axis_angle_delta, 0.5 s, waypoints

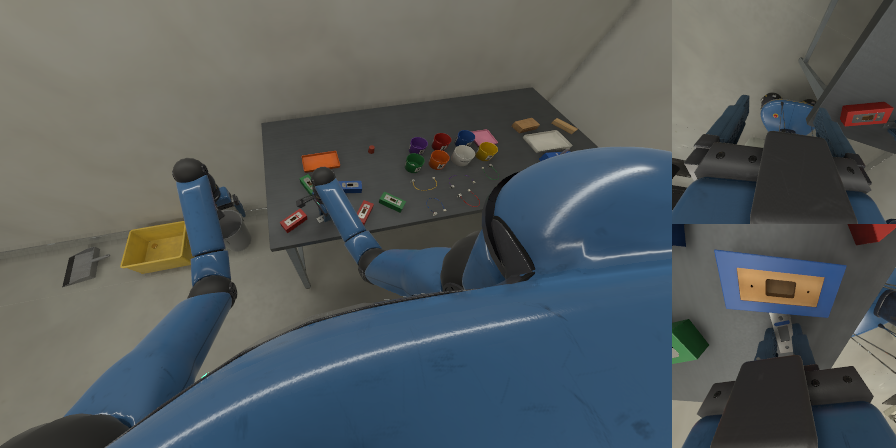R 542 -175 12, 0 1 -100, -99 -15 0, 25. L 604 159 125, 0 0 -100, 0 -100 0, 94. Camera 91 -27 788, 45 -19 -87, -40 -92 0

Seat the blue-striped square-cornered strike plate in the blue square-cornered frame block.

right position: 0.0 -0.3 4.5; rotation: 0.31 0.08 0.95 4.9; gripper: 2.2
left position: 0.0 0.1 0.0
